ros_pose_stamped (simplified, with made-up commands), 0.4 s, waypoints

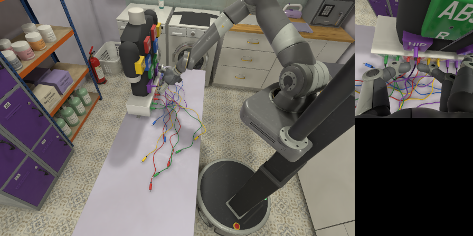R 672 251 145, 47 40 -79, 72 -68 9, 13, tips 0 -19 158, 30 122 159, 0 17 160, -30 124 157. Base. Camera -100 689 887, 51 -39 -76, -58 -82 3
pose: {position: {x: 0.6723, y: 0.2512, z: 0.1448}, orientation: {x: -0.862, y: -0.388, z: -0.314, w: 0.090}}
gripper: {position: 0.0133}
thumb: {thumb_x: 0.0000, thumb_y: -0.0193, thumb_z: 0.1577}
index: {index_x: 0.0303, index_y: 0.1223, index_z: 0.1592}
middle: {middle_x: 0.0000, middle_y: 0.0173, middle_z: 0.1601}
ring: {ring_x: -0.0303, ring_y: 0.1243, ring_z: 0.1574}
base: {forward: 0.0000, left: 0.0000, turn_left: 0.000}

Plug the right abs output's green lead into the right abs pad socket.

pose: {position: {x: 0.5269, y: 0.2572, z: 0.1595}, orientation: {x: -0.836, y: -0.440, z: -0.311, w: 0.107}}
gripper: {position: 0.0128}
thumb: {thumb_x: 0.0000, thumb_y: -0.0190, thumb_z: 0.1577}
index: {index_x: 0.0303, index_y: 0.1253, index_z: 0.1562}
middle: {middle_x: 0.0000, middle_y: 0.0177, middle_z: 0.1597}
ring: {ring_x: -0.0303, ring_y: 0.1250, ring_z: 0.1570}
